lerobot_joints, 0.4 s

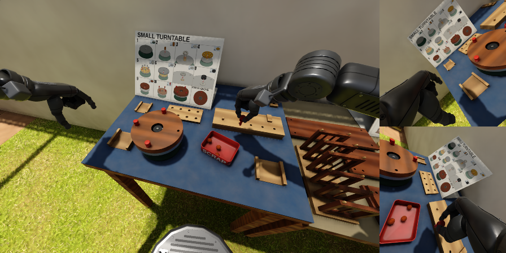R joints 112 51 -94 114 80 -60 33, 505 -131 125, 0 0 -100, 82 57 0, 2, tips 15 34 124, 16 58 125, 6 45 63, -10 43 56, -22 42 51. L joints 107 90 -81 115 92 -69 9, 442 397 153, 0 0 -100, -96 30 0, 56, tips 15 2 124, 15 -95 125, 6 -44 74, -10 -40 66, -21 -39 60. Torso joints 186. Base. Head 6 40. Camera 155 9 465, 65 7 -76, 10 -100 -1
{"right_j1.pos": 111.5, "right_j2.pos": 50.7, "right_j3.pos": -93.6, "right_j4.pos": 114.1, "right_j5.pos": 80.2, "right_j6.pos": -60.4, "right_j7.pos": 33.3, "right_grip.pos": 3, "right_thumb_x.pos": 14.6, "right_thumb_y.pos": 33.7, "right_thumb_z.pos": 123.5, "right_index_x.pos": 16.4, "right_index_y.pos": 57.5, "right_index_z.pos": 125.2, "right_middle_x.pos": 6.4, "right_middle_y.pos": 44.8, "right_middle_z.pos": 62.8, "right_ring_x.pos": -9.7, "right_ring_y.pos": 42.5, "right_ring_z.pos": 55.6, "right_little_x.pos": -22.1, "right_little_y.pos": 41.8, "right_little_z.pos": 50.8, "left_j1.pos": 107.4, "left_j2.pos": 89.7, "left_j3.pos": -81.0, "left_j4.pos": 114.6, "left_j5.pos": 91.8, "left_j6.pos": -69.1, "left_j7.pos": 8.9, "left_grip.pos": 59, "left_thumb_x.pos": 14.5, "left_thumb_y.pos": 1.8, "left_thumb_z.pos": 124.4, "left_index_x.pos": 15.4, "left_index_y.pos": -95.4, "left_index_z.pos": 125.5, "left_middle_x.pos": 6.4, "left_middle_y.pos": -43.7, "left_middle_z.pos": 74.0, "left_ring_x.pos": -9.7, "left_ring_y.pos": -40.0, "left_ring_z.pos": 66.4, "left_little_x.pos": -21.0, "left_little_y.pos": -39.3, "left_little_z.pos": 59.9, "t1.pos": 186.5, "forward.pos": 0.0, "left.pos": 0.0, "turn_left.pos": 0.0, "pan.pos": 5.7, "tilt.pos": 40.2}

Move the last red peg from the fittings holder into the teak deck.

{"right_j1.pos": 114.4, "right_j2.pos": 31.2, "right_j3.pos": -91.7, "right_j4.pos": 114.1, "right_j5.pos": 75.2, "right_j6.pos": -66.6, "right_j7.pos": 54.3, "right_grip.pos": 0, "right_thumb_x.pos": 19.3, "right_thumb_y.pos": 64.9, "right_thumb_z.pos": 109.1, "right_index_x.pos": 22.3, "right_index_y.pos": 25.7, "right_index_z.pos": 107.3, "right_middle_x.pos": 6.3, "right_middle_y.pos": 44.3, "right_middle_z.pos": 63.1, "right_ring_x.pos": -9.8, "right_ring_y.pos": 42.5, "right_ring_z.pos": 55.6, "right_little_x.pos": -21.8, "right_little_y.pos": 42.2, "right_little_z.pos": 51.1, "left_j1.pos": 107.4, "left_j2.pos": 89.8, "left_j3.pos": -80.9, "left_j4.pos": 114.6, "left_j5.pos": 91.8, "left_j6.pos": -69.1, "left_j7.pos": 8.9, "left_grip.pos": 59, "left_thumb_x.pos": 14.6, "left_thumb_y.pos": 1.8, "left_thumb_z.pos": 124.5, "left_index_x.pos": 14.9, "left_index_y.pos": -95.1, "left_index_z.pos": 125.3, "left_middle_x.pos": 6.4, "left_middle_y.pos": -43.7, "left_middle_z.pos": 74.1, "left_ring_x.pos": -9.7, "left_ring_y.pos": -39.9, "left_ring_z.pos": 66.4, "left_little_x.pos": -21.6, "left_little_y.pos": -39.4, "left_little_z.pos": 59.2, "t1.pos": 185.8, "forward.pos": 0.0, "left.pos": 0.0, "turn_left.pos": 0.0, "pan.pos": 5.7, "tilt.pos": 40.2}
